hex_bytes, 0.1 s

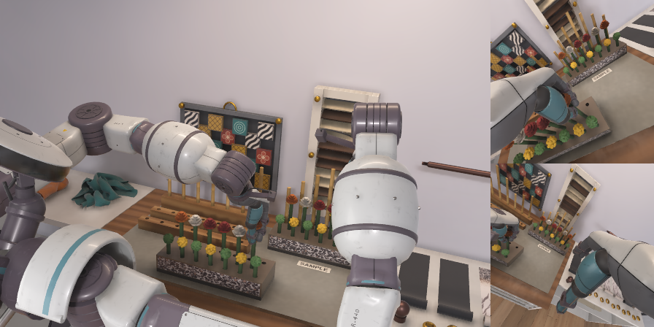R 274 490 995, 0 100 0, 36 0 93, 119, tips 21 -14 152, 30 130 154, 6 130 155. L 57 691 1184, 0 100 -1, -37 -1 -93, 0, tips 22 -50 152, 34 -71 155, 8 -65 153. Base. Camera 860, 2 38 93, 100 -5 0

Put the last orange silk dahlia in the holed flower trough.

80080080080080080000080080080080080080080080080080381286580C7FF800FFF800800800800800800800800800800800800
